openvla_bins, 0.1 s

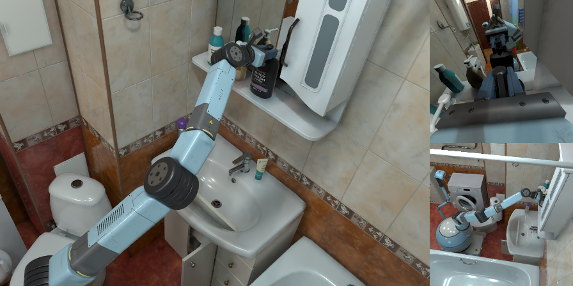R 197 -327 1320, 71 -27 66, 67 56 -49, 27. Camera 1780, 9 -72 -69

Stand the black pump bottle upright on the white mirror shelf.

128 128 128 128 128 128 0
